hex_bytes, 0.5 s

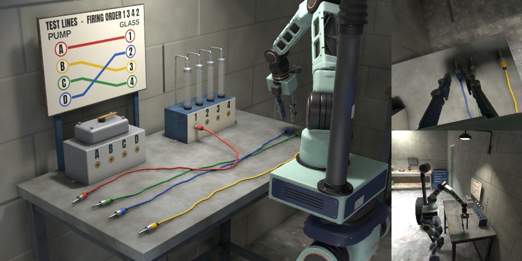R 358 690 2006, 24 93 28, 75 1 -67, 34. Base. Camera 1627, 0 35 94, 100 0 0

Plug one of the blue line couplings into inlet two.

73D824A167F4801819C0B800800800
